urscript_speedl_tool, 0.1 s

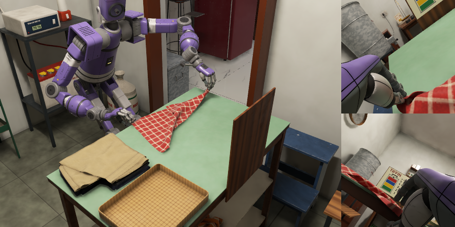R -227 971 1429, 78 50 -38, 45 -87 -22, 41, tips 15 19 124, 21 75 126, 4 75 125, -12 75 121. L 202 893 1660, 20 96 -17, -72 27 64, 0, tips 14 -44 124, 22 -51 126, 6 -50 127, -12 -47 122. Base. Camera 1766, -1 54 84, 100 2 0

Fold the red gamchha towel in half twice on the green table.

speedl(in_tool([0.003, 0.023, 0.039, 0.00, 0.00, 0.00]), a=5) # right
rq_move(147) # right
set_thumb([0.000, 0.000, 0.000]) # right
set_index([0.000, 0.000, 0.000]) # right
set_middle([0.000, 0.000, 0.000]) # right
set_ring([0.000, 0.000, 0.000]) # right
speedl(in_tool([0.000, 0.000, 0.000, 0.00, 0.00, 0.00]), a=5) # left
rq_move(255) # left
set_thumb([0.000, 0.000, 0.000]) # left
set_index([0.000, 0.000, 0.000]) # left
set_middle([0.000, 0.000, 0.000]) # left
set_ring([0.000, 0.000, 0.000]) # left
set_base([0.000, 0.000, 0.00])
